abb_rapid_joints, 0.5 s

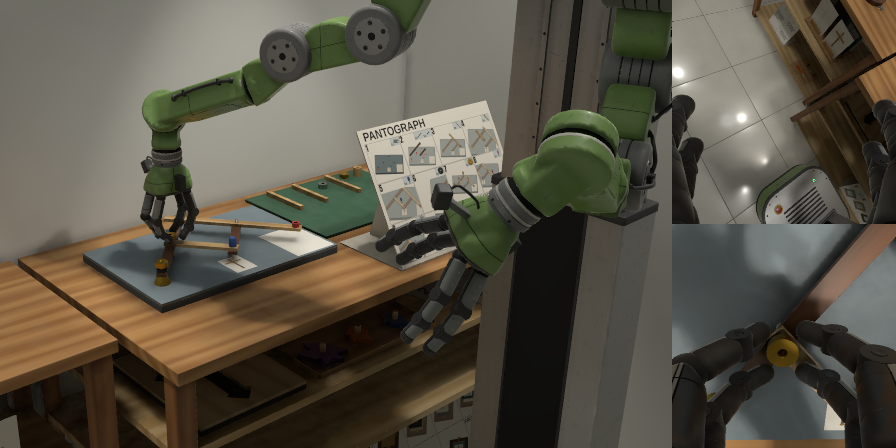R joints 64 26 35 8 23 -81 139, 303 -657 72, 0 0 -100, -100 0 0, 18, tips 19 -17 147, 18 17 147, -18 16 147, -18 -16 147. L joints 22 -20 58 79 86 -125 100, 523 192 328, 41 -55 -73, -52 -80 31, 126, tips 18 74 147, 18 -74 147, -18 -74 147, -18 74 147. Torso joints 835. Base. Camera 1257 843 809, -64 -67 -38, -73 68 2
T_ROB_R: MoveAbsJ [64.1,26.0,34.9,7.7,23.2,-81.1,138.7], vmax, fine, tool0;
T_ROB_R: g_MoveTo 18.0;
T_ROB_R: Set_thumb [18.7,-17.0,146.8];
T_ROB_R: Set_index [18.4,17.0,146.9];
T_ROB_R: Set_middle [-18.4,16.5,146.7];
T_ROB_R: Set_ring [-18.4,-16.2,146.5];
T_ROB_L: MoveAbsJ [21.6,-19.7,58.3,78.6,85.8,-124.5,99.9], vmax, fine, tool0;
T_ROB_L: g_MoveTo 126.1;
T_ROB_L: Set_thumb [18.4,74.0,146.6];
T_ROB_L: Set_index [18.4,-74.1,146.5];
T_ROB_L: Set_middle [-18.4,-74.1,146.5];
T_ROB_L: Set_ring [-18.4,74.1,146.5];
Set_torso [834.7];
Set_base [0.0,0.0,0.0];

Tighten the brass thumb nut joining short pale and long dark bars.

T_ROB_R: MoveAbsJ [64.1,25.2,33.4,11.9,24.0,-83.6,99.8], vmax, fine, tool0;
T_ROB_R: g_MoveTo 18.4;
T_ROB_R: Set_thumb [18.8,-17.1,146.8];
T_ROB_R: Set_index [18.4,17.4,147.0];
T_ROB_R: Set_middle [-18.4,16.9,146.9];
T_ROB_R: Set_ring [-18.4,-16.6,146.6];
